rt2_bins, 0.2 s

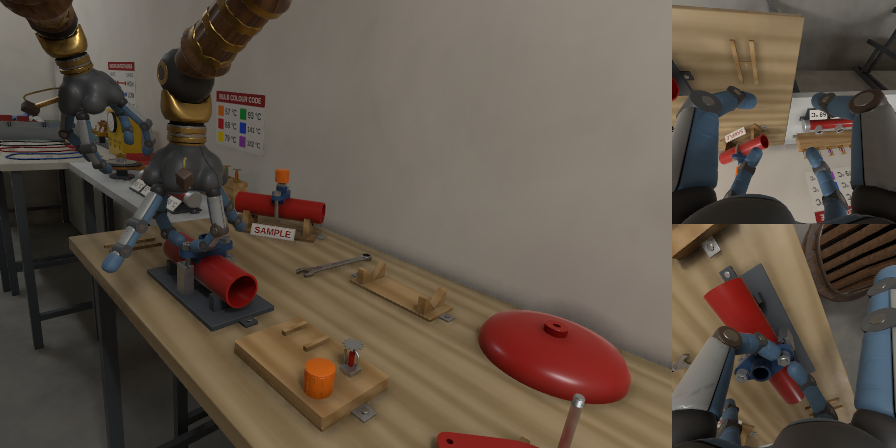R 495 45 974, 0 0 -100, -31 95 0, 21, tips 0 -20 163, 141 0 162, 0 21 163, -137 0 165. L 500 405 1087, 39 15 -91, -70 69 -19, 110, tips 0 65 179, 64 0 179, 0 -65 179, -65 0 178. Base. Camera 199 -593 1238, 69 67 -29, 71 -69 9

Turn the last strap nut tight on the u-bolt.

0 129 128 128 128 127 113 239 128 130 128 128 128 128 128 126 128 128 128 128 128 128 128 128 128 128 111 128 128 128 128 128 128 128 128 128 128 128 128 128 128 128
